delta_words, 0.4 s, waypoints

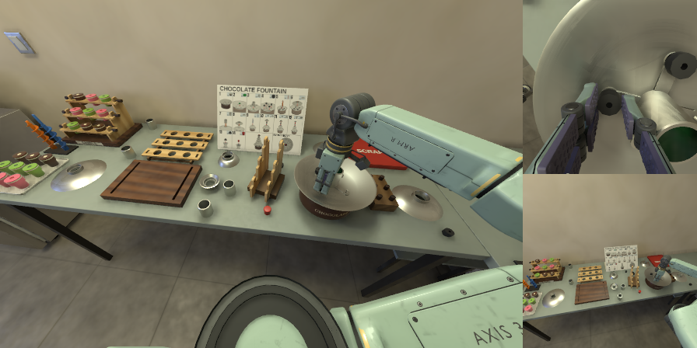R 201 422 373, 0 100 1, 57 -1 82, 25. Base. Camera 549, 0 71 70, 100 0 0

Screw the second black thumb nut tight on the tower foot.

R up 7 ccw 29 open 13 B500500500
